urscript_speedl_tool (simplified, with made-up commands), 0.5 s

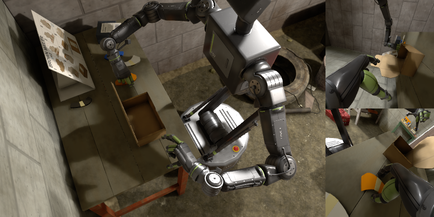R -224 1181 842, 0 100 0, 57 0 -82, 62, tips 15 9 125, 23 86 126, 7 85 125, -10 40 66, -21 39 59. L -7 1005 365, -79 56 24, 9 50 -86, 96, tips 15 12 123, 24 -106 124, 6 -106 125, -10 -40 67, -22 -39 60. Base. Camera 1995, -2 87 49, 100 2 0

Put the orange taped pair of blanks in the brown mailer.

right: speedl(in_tool([0.000, 0.000, 0.000, 0.00, 0.00, 0.00]), a=5)
right: rq_move(129)
right: set_thumb([0.000, 0.016, -0.001])
right: set_index([0.000, -0.015, -0.001])
right: set_middle([0.000, -0.016, -0.001])
right: set_ring([0.000, 0.000, 0.000])
right: set_little([0.000, 0.000, 0.000])
left: speedl(in_tool([0.000, 0.001, -0.001, 0.00, 0.00, 0.00]), a=5)
left: rq_move(0)
left: set_thumb([0.000, 0.000, 0.000])
left: set_index([0.000, 0.000, 0.000])
left: set_middle([0.000, 0.000, 0.000])
left: set_ring([0.000, 0.000, 0.000])
left: set_little([0.000, 0.000, 0.000])
set_base([0.000, 0.000, 0.000])
